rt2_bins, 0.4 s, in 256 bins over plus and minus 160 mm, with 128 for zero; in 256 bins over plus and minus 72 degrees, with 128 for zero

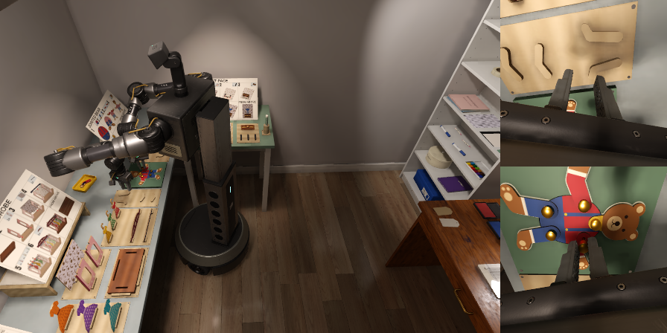R 357 99 41, 0 0 -100, 80 60 0, 14. L 321 289 68, 0 0 -100, 100 2 0, 31. Base. Camera -697 1062 1318, 25 -66 -71, -94 -35 0

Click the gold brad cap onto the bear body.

0 128 128 123 128 128 128 255 128 128 128 128 128 128 184 128 128 128
